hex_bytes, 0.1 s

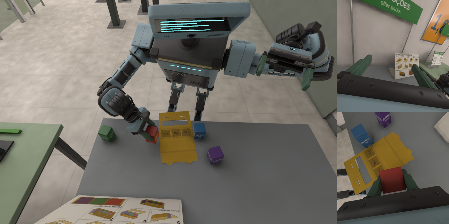R -83 656 380, 55 82 -16, -29 0 -96, 50. L 313 320 360, -47 7 -88, -88 -4 47, 110. Base. Camera 747, -2 79 61, 100 2 0

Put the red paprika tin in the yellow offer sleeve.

8497CD8338208007D1A39800800800800800800000800800800
